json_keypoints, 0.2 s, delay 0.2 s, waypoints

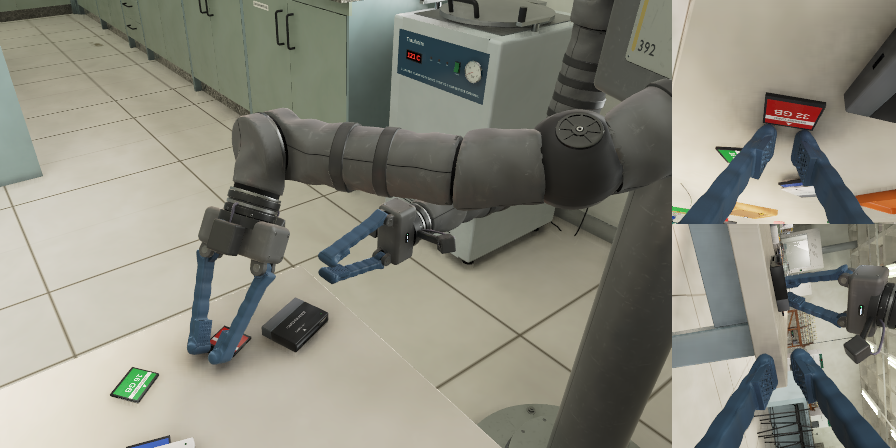R 594 7 2, 88 48 0, 0 0 100, 14. L 772 154 18, 39 44 -81, -75 66 0, 16. Camera 726 647 492, -18 -82 -54, -98 22 -1
{"right": {"points": [488.7, -50.4, 1.8, 594.1, 6.8, -15.4, 594.1, 6.9, 18.7]}, "left": {"points": [724.9, 100.9, 115.1, 758.7, 165.8, 18.3, 785.3, 142.2, 18.3]}}

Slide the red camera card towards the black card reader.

{"right": {"points": [488.7, -50.6, 1.7, 594.1, 6.6, -15.5, 594.1, 6.7, 18.6]}, "left": {"points": [705.7, 71.8, 118.3, 732.1, 130.7, 15.6, 759.4, 108.0, 15.8]}}
